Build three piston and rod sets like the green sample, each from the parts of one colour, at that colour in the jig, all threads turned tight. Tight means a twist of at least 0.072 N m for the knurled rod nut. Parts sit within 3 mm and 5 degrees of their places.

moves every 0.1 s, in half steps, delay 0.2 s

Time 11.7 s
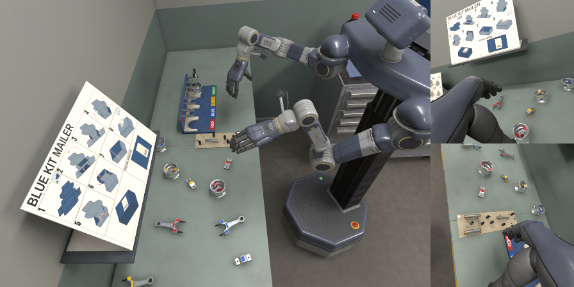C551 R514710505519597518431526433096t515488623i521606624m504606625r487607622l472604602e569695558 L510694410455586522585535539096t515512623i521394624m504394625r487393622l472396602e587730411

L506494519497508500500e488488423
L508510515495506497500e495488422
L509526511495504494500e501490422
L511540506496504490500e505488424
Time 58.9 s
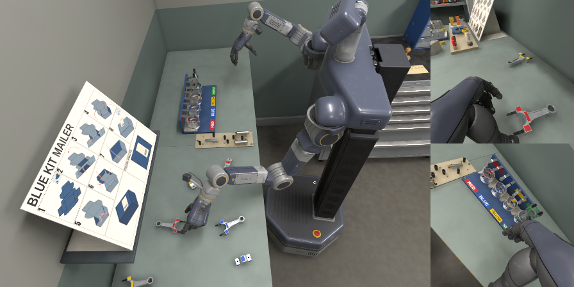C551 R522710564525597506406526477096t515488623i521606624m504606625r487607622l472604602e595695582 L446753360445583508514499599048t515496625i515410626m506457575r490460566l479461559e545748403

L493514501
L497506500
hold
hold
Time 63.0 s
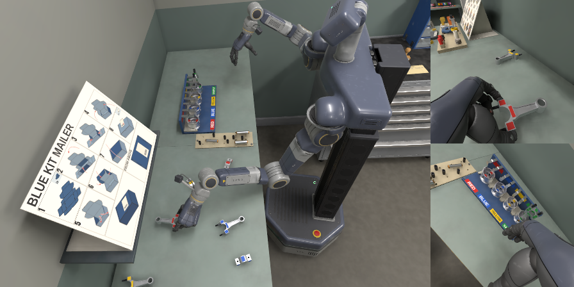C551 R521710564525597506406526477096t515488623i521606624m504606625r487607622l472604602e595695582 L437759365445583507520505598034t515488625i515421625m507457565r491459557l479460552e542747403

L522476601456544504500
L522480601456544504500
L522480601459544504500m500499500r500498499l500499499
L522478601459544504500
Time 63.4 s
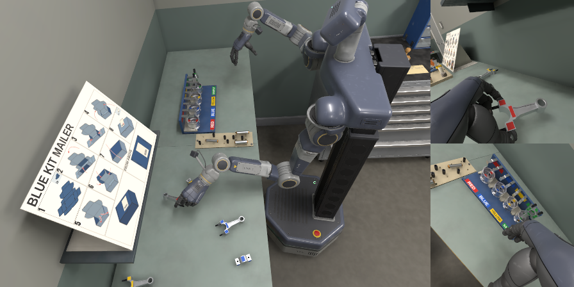C551 R522710564525597506406526477096t515488623i521606624m504606625r487607622l472604602e595695582 L441753383444583499544532584035t515488625i515422625m506456563r490459557l478459551e554752406

L523478599457544503500
L522480598456544504500
L522480598457544506500
L522478598459542504500
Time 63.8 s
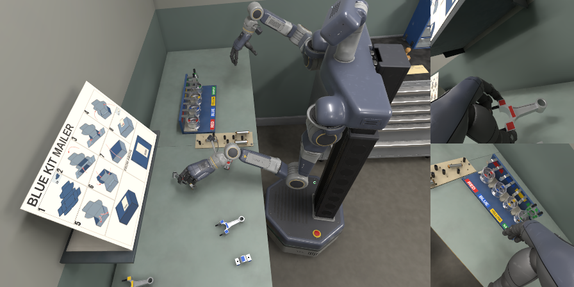C551 R522710564525597506406526477096t515488623i521606624m504606625r487607622l472604602e595695582 L446748408439579490568558545035t515488625i515422625m506455563r490457556l478458550e565754406

L522478598457542503500
L522478598457544503500
L523480597457544503500
L523480597457544503500
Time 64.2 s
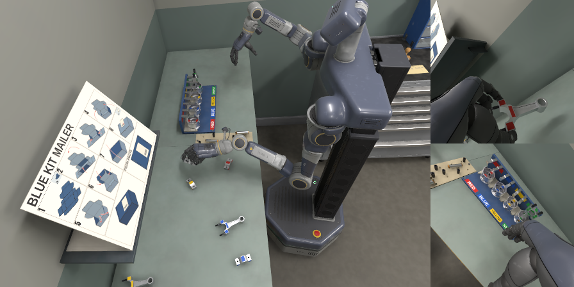C551 R522710564525597506406526477096t515488623i521606624m504606625r487607622l472604602e595695582 L450744427434574486574567506035t515488625i515422625m506455563r490457556l478458550e569755406

L523478597456544504500
L523478597457544506500
L523478597459544504500
L523478597457544503500
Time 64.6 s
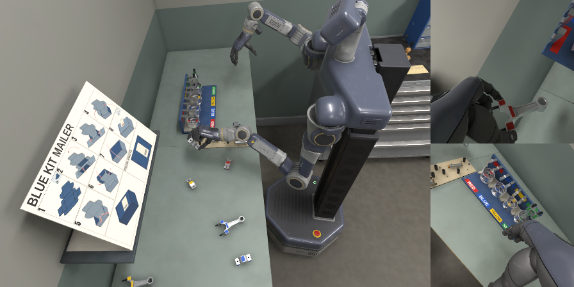C551 R522710564525597506406526477096t515488623i521606624m504606625r487607622l472604602e595695582 L455738452426566486564562454035t515488625i515422625m506455563r490457556l478458550e567755406

L523480597456544504500e433484503
L522480595456544504500e425478505
L521480594457544503500
L522476595457544503500
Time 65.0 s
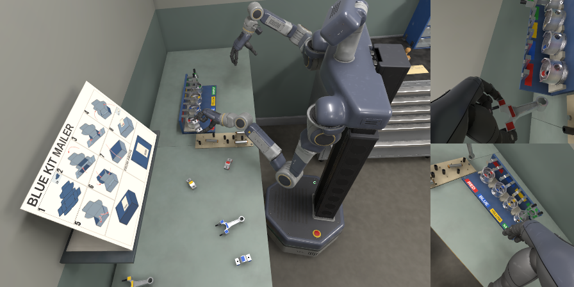C551 R522710564525597506406526477096t515488623i521606624m504606625r487607622l472604602e595695582 L460734474420560490541542419035t515488625i515422625m506455563r490457556l478458550e557753407

L521478594456544504500
L516478595457544503500
L495482573467534502500
L462490539483518502500
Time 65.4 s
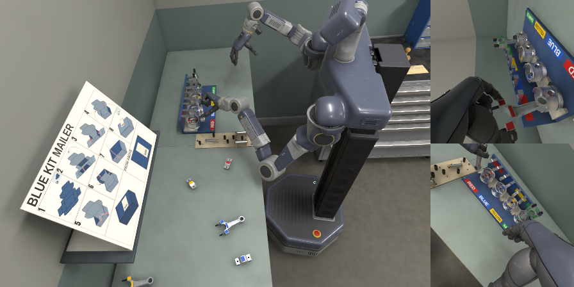C551 R522710564525597506406526477096t515488623i521606624m504606625r487607622l472604602e595695582 L463729496417556498510511401035t515488625i515422625m506455563r490457556l478458550e538744411

L442498513494508500500
L438502499
L451512495
L473528497
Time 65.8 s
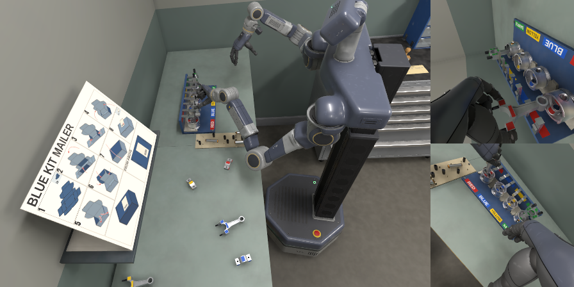C551 R522710564525597506406526477096t515488623i521606624m504606625r487607622l472604602e595695582 L455728505417555502497498400035t515488625i515421625m506455563r490457556l478458550e525734417

L493526498t500473495
L500512497
hold
hold
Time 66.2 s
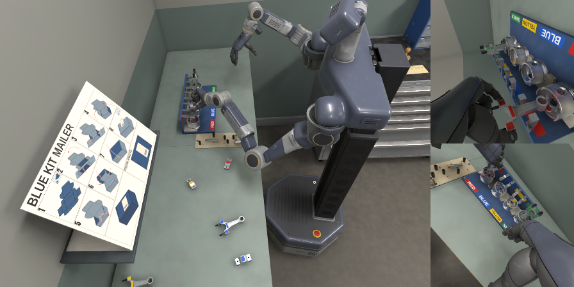C551 R522710564525597506406526477096t515488623i521606624m504606625r487607622l472604602e595695582 L449733505417555502497499400035t515488625i515421625m506455563r490457556l478458550e524733416

hold
hold
L502506496
L499514496500498500500
L499520496
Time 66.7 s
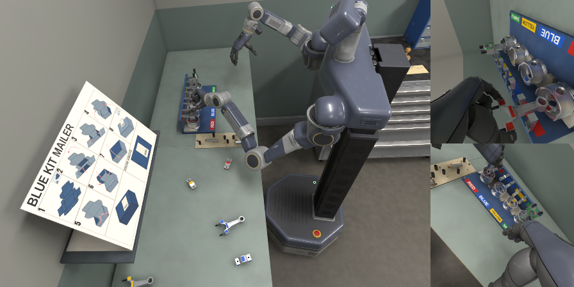C551 R522710564525597506406526477096t515488623i521606624m504606625r487607622l472604602e595695582 L449733504417555502497499400035t514488625i515421625m506455563r490457556l478458550e524733416

L503522497
L503522497
L503518497
L502514499
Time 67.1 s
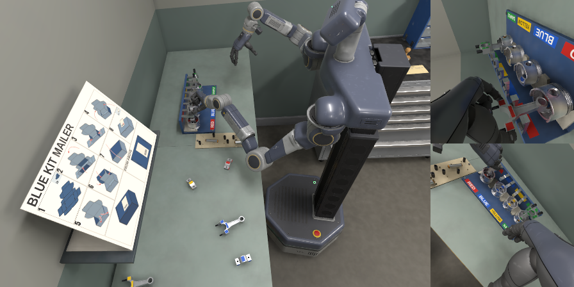C551 R522710564525597506406526477096t515488623i521606624m504606625r487607622l472604602e595695582 L449737504417555501498499400035t514488625i515421625m506455563r490457556l478458550e526735416

L502510499
hold
L503500497
hold
